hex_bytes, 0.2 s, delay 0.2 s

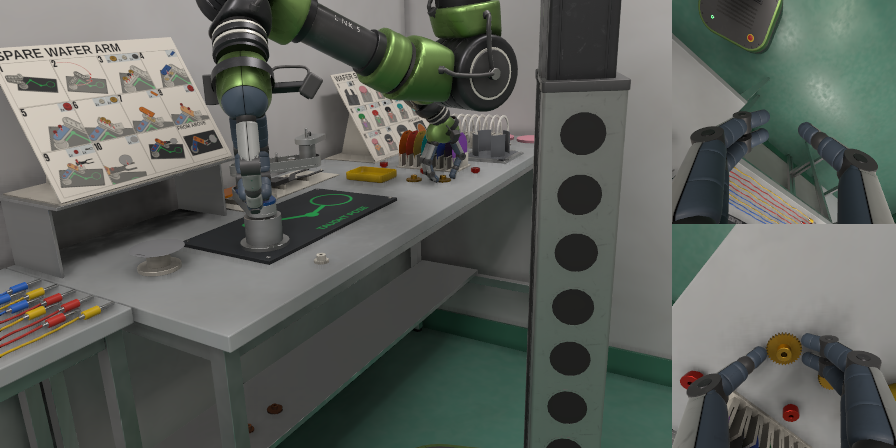R 260 389 1620, 0 100 0, -94 0 -34, 38, tips 0 -28 146, 12 27 147, -12 27 147. L -102 173 686, 0 100 1, 12 1 -99, 31, tips 0 25 145, 12 -24 146, -12 -24 146. Base. Camera 403, -2 30 95, 100 6 0

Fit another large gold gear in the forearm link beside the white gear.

7FA7FB7FB800800800D1180082A8008007D88008007D8800800800800800800800C10800800800800800800800800800800800800
